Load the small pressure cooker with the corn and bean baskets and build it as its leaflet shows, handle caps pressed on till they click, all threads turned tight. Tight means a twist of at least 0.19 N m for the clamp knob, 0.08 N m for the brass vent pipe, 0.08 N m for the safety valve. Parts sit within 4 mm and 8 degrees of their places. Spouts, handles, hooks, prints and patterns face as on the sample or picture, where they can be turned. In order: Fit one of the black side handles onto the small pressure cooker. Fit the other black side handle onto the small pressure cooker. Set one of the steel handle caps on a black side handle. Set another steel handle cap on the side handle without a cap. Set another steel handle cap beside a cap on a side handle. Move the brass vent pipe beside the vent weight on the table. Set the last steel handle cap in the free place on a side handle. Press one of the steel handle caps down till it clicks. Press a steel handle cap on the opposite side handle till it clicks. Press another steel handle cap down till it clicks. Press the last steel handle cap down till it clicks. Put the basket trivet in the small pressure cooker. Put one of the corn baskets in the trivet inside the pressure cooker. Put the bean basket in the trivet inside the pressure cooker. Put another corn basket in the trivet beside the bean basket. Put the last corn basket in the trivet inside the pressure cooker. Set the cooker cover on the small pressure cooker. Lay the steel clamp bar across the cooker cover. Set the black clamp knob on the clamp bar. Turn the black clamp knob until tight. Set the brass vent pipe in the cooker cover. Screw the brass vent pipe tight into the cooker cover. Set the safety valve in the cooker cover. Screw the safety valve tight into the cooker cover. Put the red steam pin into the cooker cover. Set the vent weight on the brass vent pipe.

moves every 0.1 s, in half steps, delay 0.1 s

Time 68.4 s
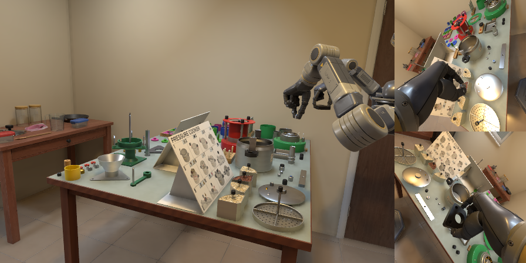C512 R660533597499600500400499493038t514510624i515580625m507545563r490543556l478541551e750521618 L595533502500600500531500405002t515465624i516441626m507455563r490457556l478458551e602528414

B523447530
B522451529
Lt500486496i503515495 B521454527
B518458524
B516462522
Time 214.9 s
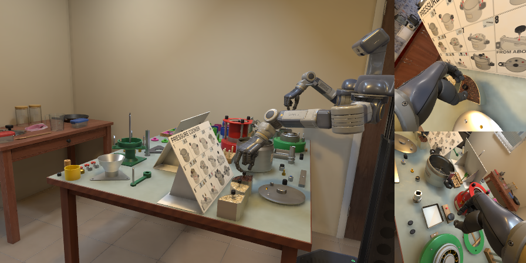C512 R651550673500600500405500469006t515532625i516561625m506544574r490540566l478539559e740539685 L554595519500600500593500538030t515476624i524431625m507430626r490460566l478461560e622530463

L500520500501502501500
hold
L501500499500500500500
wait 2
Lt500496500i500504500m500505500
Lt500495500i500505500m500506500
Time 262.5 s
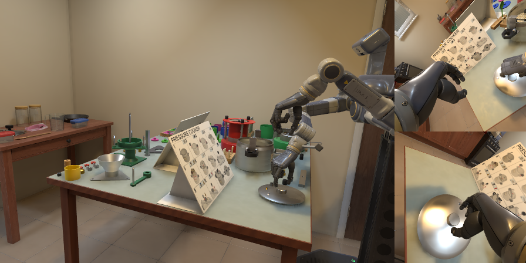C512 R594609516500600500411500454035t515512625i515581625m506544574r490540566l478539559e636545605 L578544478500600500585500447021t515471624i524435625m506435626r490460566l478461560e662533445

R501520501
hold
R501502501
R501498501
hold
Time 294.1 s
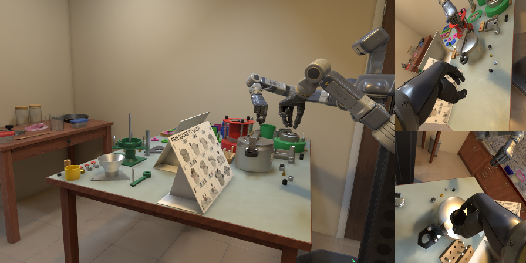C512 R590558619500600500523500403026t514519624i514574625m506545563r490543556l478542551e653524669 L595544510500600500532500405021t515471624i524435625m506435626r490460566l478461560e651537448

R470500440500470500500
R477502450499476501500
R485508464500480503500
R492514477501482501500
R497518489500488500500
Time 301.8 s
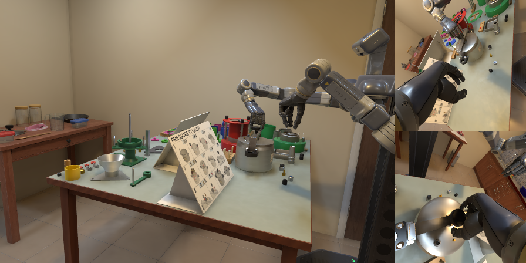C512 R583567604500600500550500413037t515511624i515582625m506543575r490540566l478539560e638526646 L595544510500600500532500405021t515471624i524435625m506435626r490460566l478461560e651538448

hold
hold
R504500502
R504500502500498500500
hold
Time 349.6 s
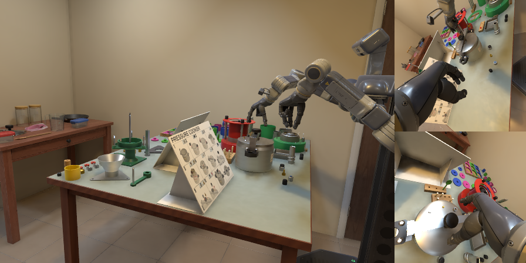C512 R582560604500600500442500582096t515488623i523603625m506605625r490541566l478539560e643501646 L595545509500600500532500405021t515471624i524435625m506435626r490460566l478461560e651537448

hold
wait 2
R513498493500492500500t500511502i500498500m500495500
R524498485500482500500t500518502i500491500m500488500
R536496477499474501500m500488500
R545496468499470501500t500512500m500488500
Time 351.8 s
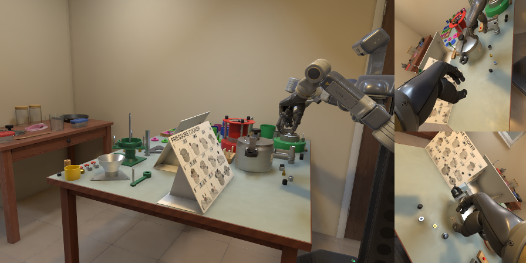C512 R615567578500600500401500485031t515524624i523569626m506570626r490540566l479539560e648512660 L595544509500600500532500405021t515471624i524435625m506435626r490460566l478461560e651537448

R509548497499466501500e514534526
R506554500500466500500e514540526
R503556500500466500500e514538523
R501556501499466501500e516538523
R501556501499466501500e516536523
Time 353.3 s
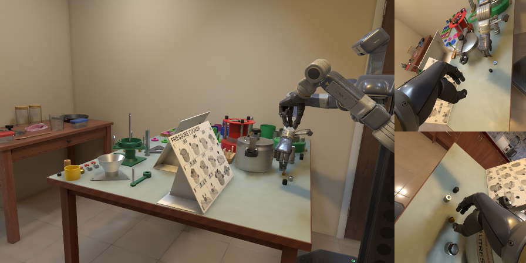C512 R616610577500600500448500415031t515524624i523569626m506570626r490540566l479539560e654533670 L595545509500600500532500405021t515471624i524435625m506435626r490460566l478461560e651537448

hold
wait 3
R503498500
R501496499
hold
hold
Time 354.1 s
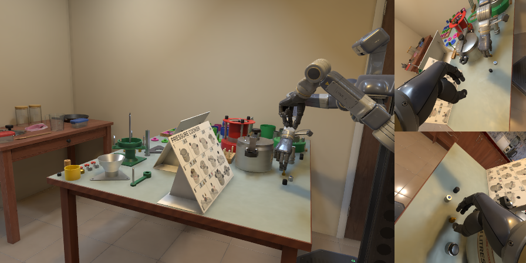C512 R616610577500600499448500415031t515524624i523569626m506570626r490540566l479539560e654534670 L595545509500600500532500405021t515471624i524435625m506435626r490460566l478461560e651537448

R503500503
hold
R503504500
R503512500
R504522502
R504532502
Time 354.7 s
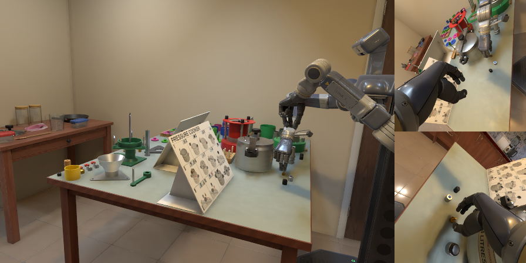C512 R616611577500600500448500415031t515524624i523569626m506570626r490540566l479539560e654535670 L595544509500600500532500405021t515471624i524435625m506435626r490460566l478461560e651537448

R501534501
R501526501
R503516500501500501500
hold
hold
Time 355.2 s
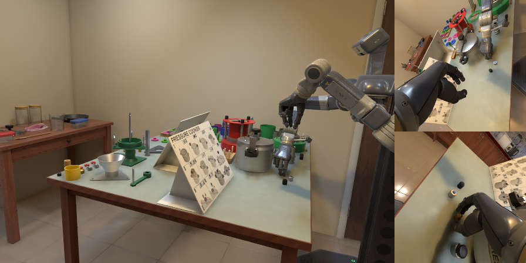C512 R616619577500600500448500415031t515524624i523569626m506570626r490540566l479539560e654540669 L595545510500600500532500405021t515471624i524435625m506435626r490460566l478461560e651537448

hold
Rt500506500i500494500m500494500
hold
Ri500494500m500494500
Rt500505500i500494500m500494500
Ri500494500m500494500
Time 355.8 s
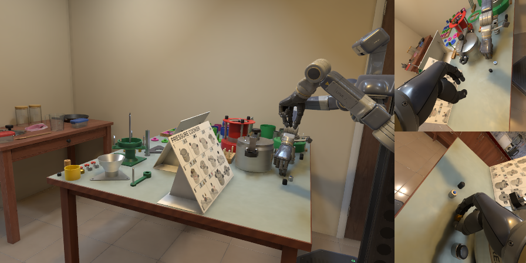C512 R617619577500600500448500415021t515528624i523564626m506564626r490540566l479539560e654540669 L595545509500600500532500405021t515471624i524435625m506435626r490460566l478461560e651537448

Rt500504500i500494500m500494500
Rt500505500i500493500m500494500
Rt500504499i500497499m500498499
Rt501511496i499495497m500495497r500500498l500500498
Rt502518493i498493496m500493495r500500497l500500497
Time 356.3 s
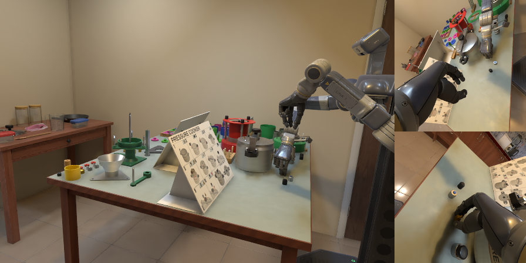C512 R617619577500600500448500415013t515530625i524558626m506559626r490540566l479539560e654540669 L595545509500600500532500405021t515471624i524435625m506435626r490460566l478461560e651537448

Rt502520493i498491496m499491495l501500497
Rr500500497l501500497
Rt502518494r500500497
Rl500500498
Rr500500497l500500498
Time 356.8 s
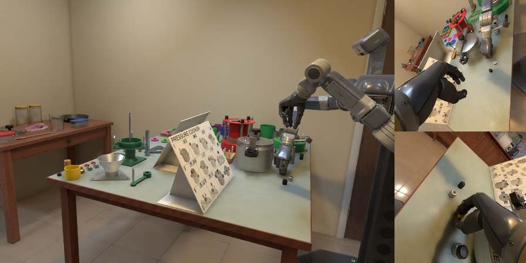C512 R617619577500600500448500415011t515533624i524558625m505558625r490540562l479539556e654540669 L595545509500600500532500405021t515471624i524435625m506435626r490460566l478461560e651537448

R503492500
R503480500r500500497l500501498e496478501
R501458501500496500500e496460504
R501434501500492500500e498446507
R504414502500490500500m500492497r499501498l500501499
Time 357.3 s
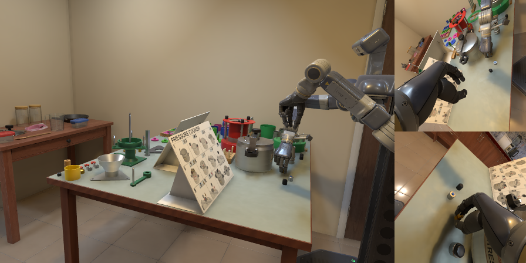C512 R617614577500600500449500414011t515533624i524558625m505558625r491540558l479540553e653536669 L595545509500600500532500405021t515471624i524435625m506435626r490460566l478461560e651537448

R504402502500486500500
R501398501500486500500
R501398501500486500500r500502499l500501499e510458504
R494400506499486499500e508468503
R480402517499484499500e510482507
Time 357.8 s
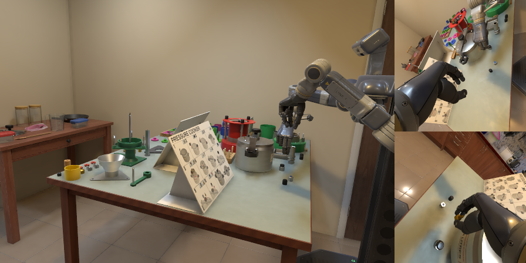C512 R617588577499600500460500408011t515533624i524558625m505558625r490541556l478541552e656521672 L595545510500600500532500405021t515471624i524435625m506435626r490460566l478461560e651537448

R461414529500484500500e504496504
R443434538500484500500e493504493
R430454548500484497500e486512488
R421468553501484499500e481514483
R418478556500486500500t501512497i499494498m501494497e475514477
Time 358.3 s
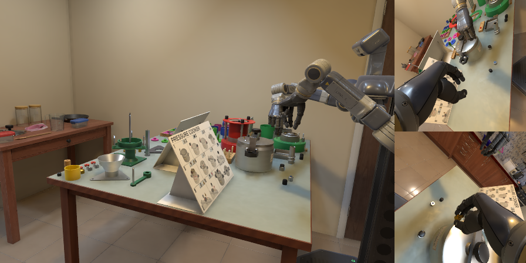C512 R604567586500600500474500403011t515533624i524558625m505558625r490543556l478542551e656520672 L595545510500600500531500405021t515471624i524435625m506435626r490460566l478461560e651537448

R420480555500486500500t501514496i499493498m500493497e471512470
R421482553501488501500t501516495i498492497m500492496e466504461
R422484552501488501500t501518494i498491497m499491496e462498451
R427494551501486501500m500491496e459500442
R431514547501486501500e458506433
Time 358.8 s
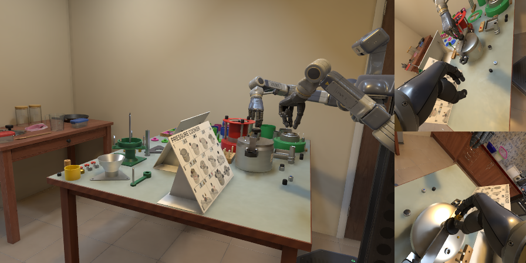C512 R581561600501600500487500401011t515532624i524558625m506558625r490543556l478542551e647522662 L595544510499600500532500405021t515471624i524435625m506435626r490460566l478461560e651537448

R448538536500486500500t502518494
R470558523501486501500
R488560514501490501500
R498544507t502515495i499494498m499492496
R503524503t502513496m499493497
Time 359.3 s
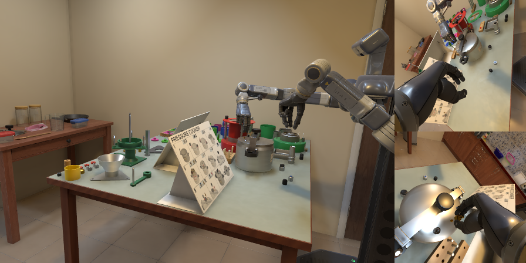C512 R568573608501600500500500400010t514532624i524557625m506559625r490543556l478542551e639527648 L595545509500600500532500405021t515471624i524435625m506435626r490460566l478461560e651537448

R503508503500500503500i499495498
hold
hold
hold
R504500499500510500500
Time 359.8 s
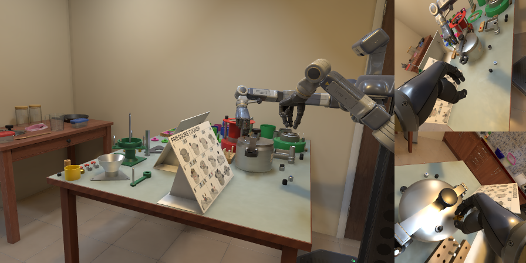C512 R568576609500600500501500400011t515532624i524557625m506559625r490543556l478542551e639529648 L595544509500600500532500405021t515471624i524435625m506435626r490460566l478461560e651537448

R506500500499520501500
R506500503500528503500e522502543
R504502502500534503500
R506502500498536504500
R506502500498534504500e526500539
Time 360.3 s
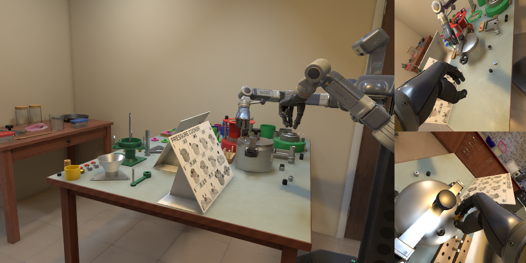C512 R568577608499600500480500402011t515532624i524557625m506559625r490543556l478542551e644530657 L595544510500600500532500405021t515471624i524435625m506435626r490460566l478461560e651537448

R503502500500528503500
R503506500499520501500
R506510500499510501500
R504508502
hold
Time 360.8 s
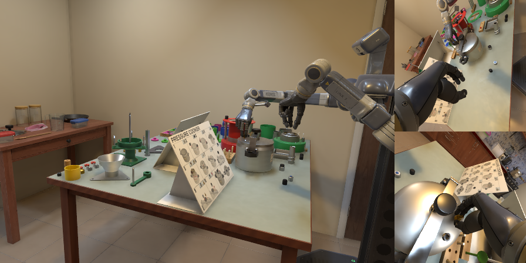C512 R569579608496600500459498409010t515533624i524557625m506559626r490543556l478542551e649530665 L595545509500600500532500405021t515471624i524435625m506435626r490460566l478461560e651537448

R503502500
hold
Rt501513496
R504500502500504500500t501516495i498494498m500491496
R503500500500522500500t502518494i498493498e510486513
R503500500500542500500m500490495
R501500501500558500500t502518494e518450519
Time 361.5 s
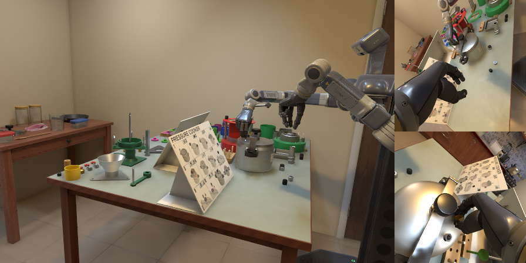C512 R568579608496600500452498412010t515533624i523557625m506558625r490543556l478542551e650529666 L595545509500600500532500405021t515471624i524435625m506435626r490460566l478461560e651537448

R501500501500570500500
R503500500500568500500
R503500500500560500500e500432483
R503500500500542500500
R504500502499518501500
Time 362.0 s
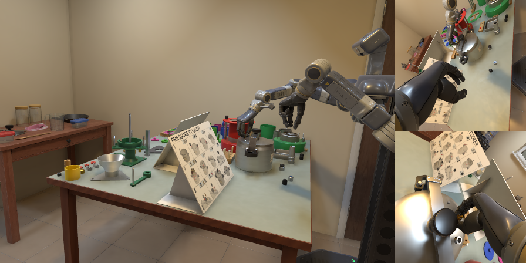C512 R568579608497600503411499454010t515533624i523557625m506559625r490543556l478542551e653512667 L595544509500600500532500405021t515471624i524435625m506435626r490460566l478461560e651537448

hold
hold
hold
R503500503497500497500t501509498i499496499m500495498
R503500503494500494500t500499500i500499500m500499500
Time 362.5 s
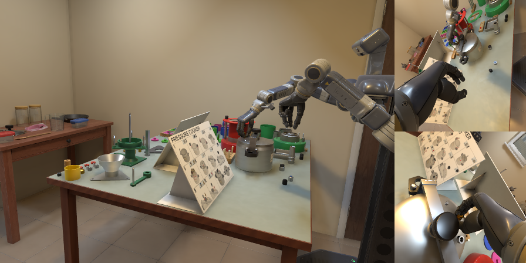C512 R568579608497600502408498461010t515533624i523557625m506559625r490543556l478542551e653509666 L595545509500600500532500405021t515471624i524435625m506435626r490460566l478461560e651537448

Rt500498500i500501500m500501500
R501500501500496497500t500497500i500503500m500502500
R500500500504478490500t500497500i500504500m500504500
R497496500510458482500t500495500i500508500m500507500r500499502l500499501
R496494496520438475500t500497500r500497503l500499503
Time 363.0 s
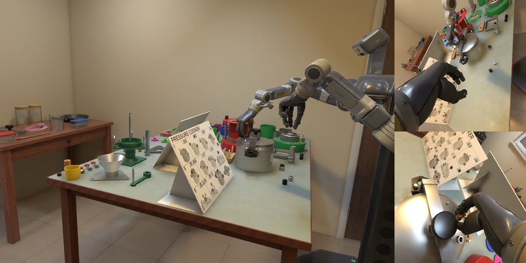C512 R568579608503600502411503454016t515530624i524560626m506562626r490543556l478542551e652513666 L595544509500600500532500405021t515471624i524435625m506435626r490460566l478461560e651537448

R497494491528422471500m500503499r500498506l500499503
R502494490527412477500r500499504l501498506
R507496493521406488500r500500503l501499504
R510496499513406496500r500500502l500500503
R511498503504408499500r500500502l500500502
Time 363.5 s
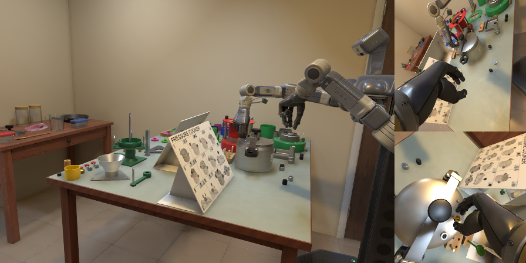C512 R568578607511595530468532411025t514527624i524567626m506567625r490540562l479539557e638521646 L594545509500600500532500405021t515471624i524435625m506435626r490460566l478461560e651537448

R510498504500420500500r500500502
R508500503500438500500r500500502e492498463
R507500502500464500500r500500502l501500501
Rr500500502
R503498503501498501500
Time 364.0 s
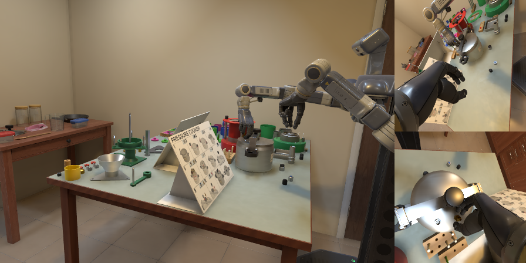C512 R569578607490594532529534410025t515527624i524567626m506567625r490540565l479539559e635522636 L595545509500600500531500405021t515471624i524435625m506435626r490460566l478461560e651537448

hold
Rt500502500i500496499m500498500
Rt500504500i500494499m500496500
R503498500500502500500i500495500
Rt500504500i500496500m500496500
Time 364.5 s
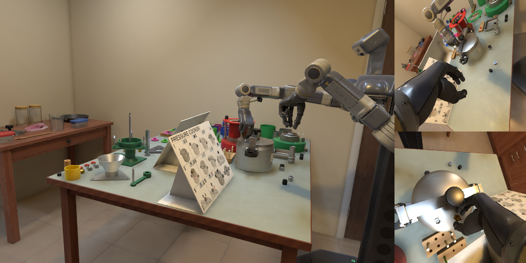C512 R568578608490594533529535411019t515529624i524563625m506564625r490540566l479539559e635522636 L595545509500600500532500405021t515471624i524435625m506435626r490460566l478461560e651537448

R504498502500502500500t500503500i500496500m500496500
Rt500503500i500495500m500496500
R504500502499504501500t500504500i500496500m500496500
R503500500499520501500i500496500m500496500
R500500500500540500500t500499500i500499500m500496500
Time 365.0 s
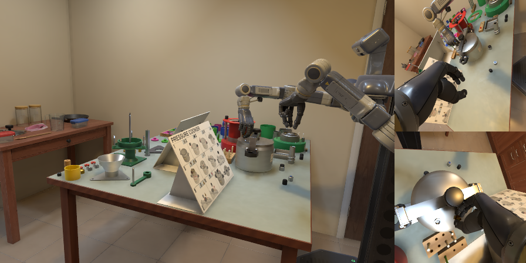C512 R568578607491594533527534410011t515533624i524558625m506560625r490540566l479539559e635522636 L595545509500600500532500405021t515471624i524435625m506435626r490460566l478461560e651537448

R496500501500568500500t501505498i499498499m500498499
R496500504500592500500t502513496i499496498m500495497r500500498l500500498e513492540
R497500506500602500500t503520493i498492497m500493496r500500497
R497498506500604500500l501500497e516478534
R497500506500606500500t503517494i498492497m499490496r500500497
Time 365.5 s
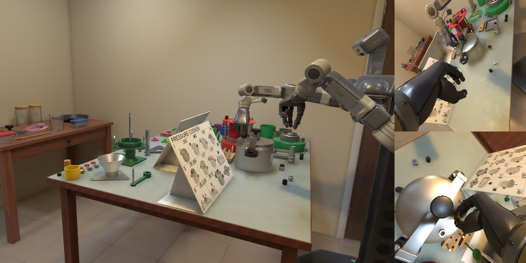C512 R568578608517594530455535418008t514535624i524556625m507559625r490540564l479539558e639519647 L595545509500600500532500405021t515471624i524435625m506435626r490460566l478461560e651537448

R498500507500606500500r500500497l501500498
R500500508500604500500l500500498e507472507
R501500510500604500500r500500497l500500498
R504500510501606499500e502468487
R507500510501606499500m500490495r500501497l500501498e498468477
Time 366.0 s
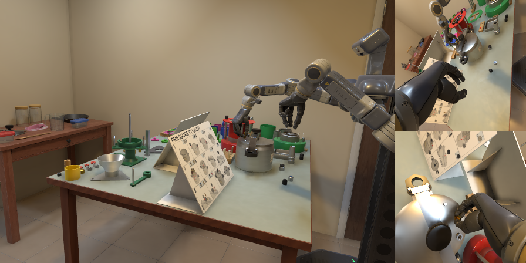C512 R567578608534594505407534485007t514535624i523555625m506559625r490540560l479539555e642513650 L595544509500600500532500405021t515471624i524435625m506435626r490460566l478461560e651537448

R507500507500606500500e494476473
R507500507500606500500e491486467
R510500504500604500500r499501498l500501498e487494463
R511500503500604500500e485500461
R511500503499606499500e484506460
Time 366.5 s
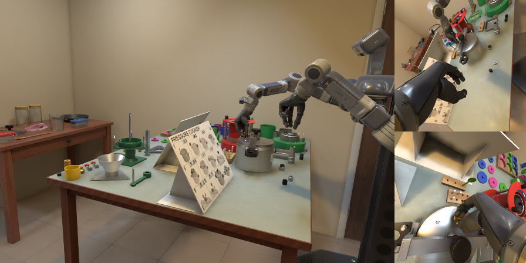C512 R567578609522594475438534571007t514535624i523555625m506559625r490541558l479541553e641506644 L595545510500600500531500405021t515471624i524435625m506435626r490460566l478461560e651537448

R513500502499604499500r500502499l500501499e483512459
R513500499500588500500e484516466
R510500499500568500500e488516473
R507500499499540499500
R506500497499514499500
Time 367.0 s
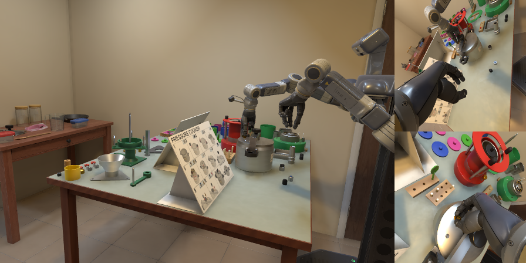C512 R568578610495594467514533593007t515535624i523556625m506559625r490543556l478542551e637508635 L595545510500600500532500405021t515471624i524435625m506435626r490460566l478461560e651537448

hold
hold
Rt502510497i499495498m499494497
R504500499499494501500t500502500i500499500m500499500
R501500499499474501500t500499500i500501500m500501500
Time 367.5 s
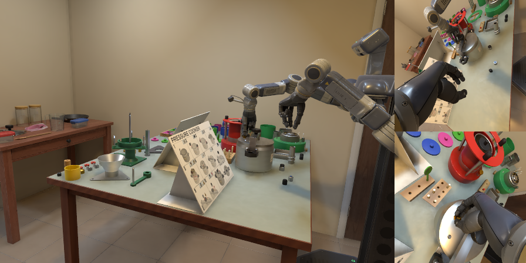C512 R568578610493594467521533592007t515535624i524556625m506559625r490543556l478542551e637509634 L595545510500600500532500405021t515471624i524435625m506435626r490460566l478461560e651537448

R499500499497448500500t500497500i500502500m501503500
R496500498499422499500t500496500i500503500m500504500e509492521
R494500497500402500500t499495500i500506500m500506500r500499501l500499501
R494498497499396501500t500495500i499506499m500504500r500499502e513494534
R497498497499396501500t500498500i499506499r500498506l501498505
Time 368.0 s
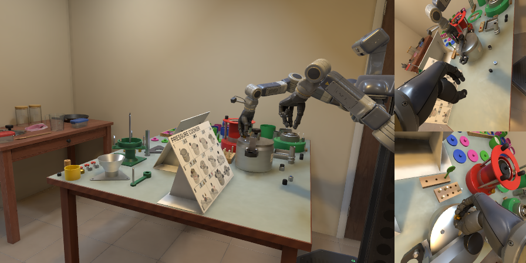C512 R568578609512594468469534589016t515531624i524561625m506563625r490543556l478542551e639507639 L595545510500600500532500405021t515471624i524435625m506435626r490460566l478461560e651537448

R497498497499396501500i500503500r500499504l500499503e511508534
R497498494500396500500l501498506
R500498494500394500500i500499500r500498503e504522524
R502500496499394501500i500499500r500498504l501499504
R503498494499396501500e500528514
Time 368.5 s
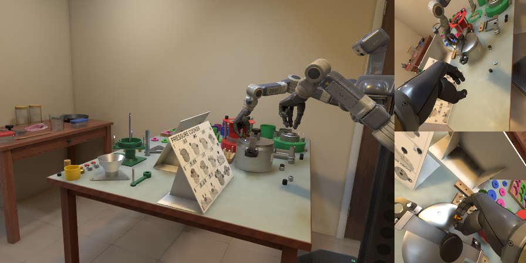C512 R567578608534594493409535521022t515529624i524566625m507565625r490541561l479539557e641509648 L595544510500600500532500405021t515471624i524435625m506435626r490460566l478461560e651537448

R504500493500396500500r500500502
R507498493500394500500r500501501
R509500495499394501500r500501501e485530484
R509500497499396501500r500501501e485526476
R510498496500396500500e485522464
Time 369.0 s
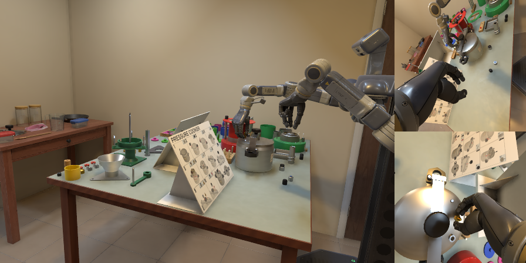C512 R568578608525594524434535434022t515529624i524565625m507565625r490540565l479539559e640518649 L595544509500600500532500405021t515471624i524435625m506435626r490460566l478461560e651537448

R511500497500394500500e480518453
R511500500500398500500e483514450
R510498502500414500500e486508453
R508498503499436501500e488506464
R506500503499466501500e492502477
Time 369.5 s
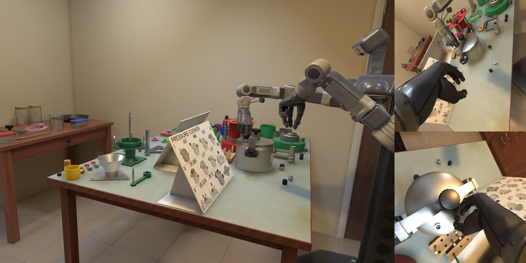C512 R568578607495594534515534407022t515529624i524565625m507565625r490540566l479539559e636522638 L595544509500600500532500405021t515471624i524435625m506435626r490460566l478461560e651537448

hold
R504496502501498501500
hold
hold
R503498500500502500500t500503500i500497500m500496500
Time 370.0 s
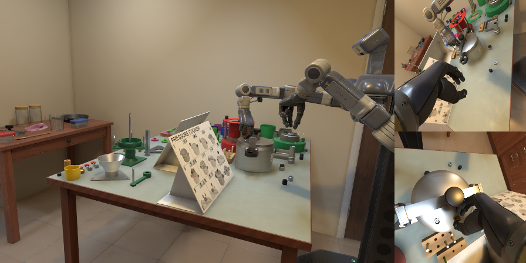C512 R569578607489594533529534411022t515529624i524565625m507565625r490540566l479539559e635522636 L595544510500600500532500405021t515471624i524435625m506435626r490460566l478461560e651537448

Rt500504500i500496500
R504500502500502500500m500496500
Rt500503500i500496500m500495500
R504500502500502500500t500498500i500496500
R503498500500506500500i500496500m500495500
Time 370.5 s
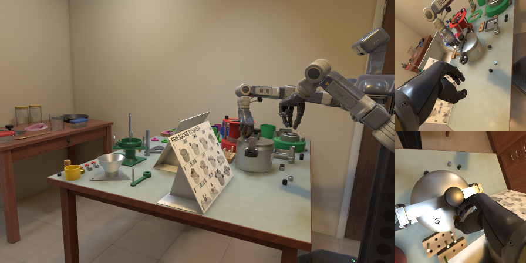C512 R569578607490594533528534410014t515532624i524561625m507560625r490540566l479539559e635522636 L595545509500600500532500405021t515471624i524435625m506435626r490460566l478461560e651537448

R500500500500524500500i500496500m500495500
R499500501500546500500i500496500m500495500
R498498504500572500500i500496500m500499500
R497498506501594501500i500495500m500500499e519490546
R496500507501604501500i500495500
